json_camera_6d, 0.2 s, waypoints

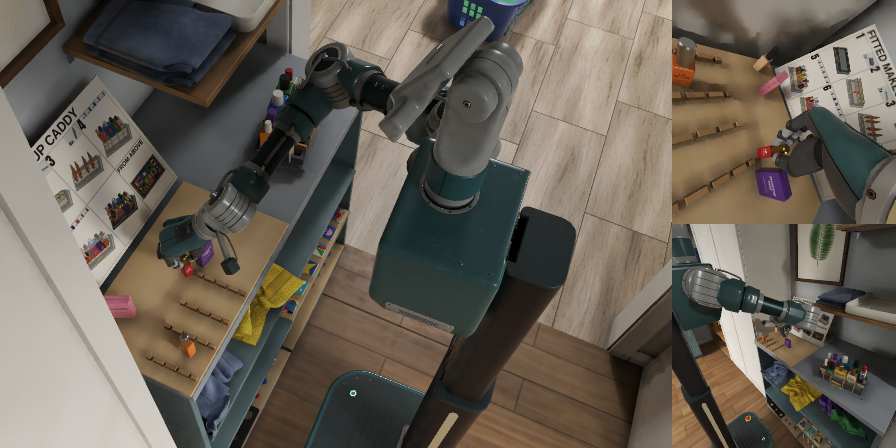R -310 71 1416, -12 36 93, -97 16 -18, 9, tips 15 33 124, 24 56 126, 6 59 125, -10 40 66, -21 39 59. Base. Camera 1321, 6 -54 -84
{"arm": {"position": [-0.310, 0.071, 1.416], "rotation": [0.215, 0.921, -0.326, -0.970, 0.161, -0.183], "gripper": 0.009, "thumb": [0.015, 0.033, 0.124], "index": [0.024, 0.056, 0.126], "middle": [0.006, 0.059, 0.125], "ring": [-0.010, 0.040, 0.066], "little": [-0.021, 0.039, 0.059]}, "base": [0.000, 0.000, 0.000]}

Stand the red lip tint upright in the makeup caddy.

{"arm": {"position": [-0.309, 0.069, 1.413], "rotation": [0.215, 0.921, -0.326, -0.970, 0.161, -0.183], "gripper": 0.000, "thumb": [0.016, 0.046, 0.121], "index": [0.023, 0.054, 0.125], "middle": [0.006, 0.053, 0.124], "ring": [-0.010, 0.040, 0.063], "little": [-0.021, 0.039, 0.056]}, "base": [0.000, 0.000, 0.000]}
